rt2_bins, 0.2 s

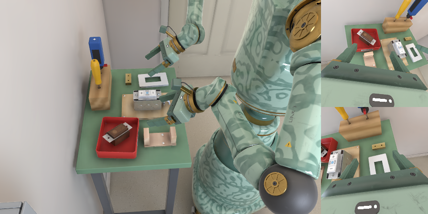R 456 -99 92, 75 21 -62, 26 -97 -1, 100. L 385 208 165, 77 -18 -61, -21 -98 1, 96. Base. Camera 323 740 769, 7 -67 -74, -99 -12 2

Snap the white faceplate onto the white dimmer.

0 107 121 119 127 132 129 24 128 128 128 128 128 128 33 128 128 128
